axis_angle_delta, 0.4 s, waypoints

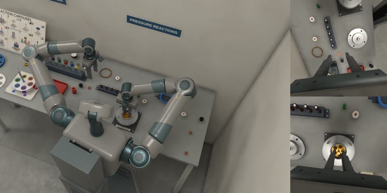R 377 11 87, 0 0 -100, 8 -100 0, 24. L 471 322 199, 0 0 -100, -100 -6 0, 59. Base. Camera -421 -423 1623, 52 21 -83, 46 -89 6

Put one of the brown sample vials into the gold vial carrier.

right position: 0.7 -1.5 4.7; rotation: -0.13 0.30 -0.94 0.3; gripper: 4.1
left position: 2.8 -8.1 -4.5; rotation: -0.09 0.11 -0.99 0.7; gripper: 1.9
base: 0.0 0.0 0.0
